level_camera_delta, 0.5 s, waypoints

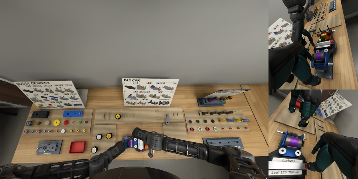R 27 810 -53, 2 100 -1, -92 2 38, 17, tips 14 23 124, 15 67 126, 6 44 74, -10 40 66. L -92 777 -136, 0 100 0, -82 0 -58, 37, tips 15 -11 124, 15 -83 125, 6 -44 74, -10 -40 66. Base. Head 0 69. Camera 887, 0 93 36, 100 0 0

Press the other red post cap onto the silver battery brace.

R504492500500500502489t503510500i500500500m500499500r500500500 L499499499500500500500t500500500i500500500m500500500r500500500 B500500500 E499500
